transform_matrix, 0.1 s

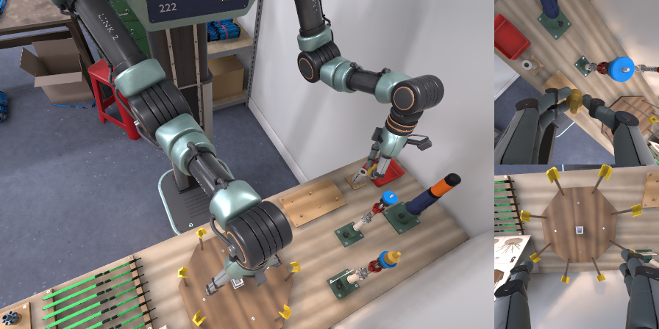R 611 -110 1038, 0 0 -100, 0 100 0, 126, tips 0 -75 146, 12 74 147, -12 74 147. L 527 316 1052, 15 0 -99, 69 -72 11, 14, tips 0 15 145, 12 -16 146, -12 -17 146. Base. Camera 709 -212 1633, -47 32 -82, 44 89 9
right matrix: -1.000 0.001 -0.003 0.611 0.001 1.000 -0.001 -0.110 0.003 -0.001 -1.000 1.038; gripper: 0.126; thumb: 0.000 -0.075 0.146; index: 0.012 0.074 0.147; middle: -0.012 0.074 0.147
left matrix: 0.710 0.687 0.153 0.527 0.696 -0.718 -0.005 0.316 0.106 0.110 -0.988 1.052; gripper: 0.014; thumb: 0.000 0.015 0.145; index: 0.012 -0.016 0.146; middle: -0.012 -0.017 0.146
base: 0.000 0.000 0.000

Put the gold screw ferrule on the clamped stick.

right matrix: -1.000 0.001 -0.002 0.611 0.001 1.000 0.000 -0.110 0.002 0.000 -1.000 1.038
left matrix: 0.574 0.797 0.188 0.540 0.811 -0.585 0.000 0.314 0.109 0.152 -0.982 1.071; gripper: 0.000; thumb: 0.000 0.002 0.139; index: 0.012 -0.006 0.142; middle: -0.012 -0.004 0.141
